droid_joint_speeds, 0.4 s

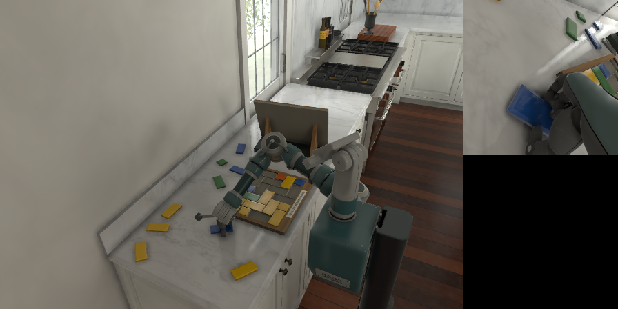R joints 104 17 -124 99 -108 85 -42, 549 -67 -3, -1 1 -100, 59 -81 -1, 25, tips 17 20 107, 16 76 107, 6 43 70, -10 40 63, -21 39 56. Torso joints 711. Base. Camera -97 814 1110, 45 -70 -55, -86 -51 -6

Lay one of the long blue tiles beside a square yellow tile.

[0.30, 0.14, 0.04, 0.18, 0.24, 0.14, -0.06, 0.90, 0.000, 0.000, 0.000, 0.000, 0.000, 0.000, 0.000, 0.000, -0.008, 0.000, 0.001, -0.008, -0.002, 0.000, -0.005, -0.002, 0.000, 0.000, 0.000]
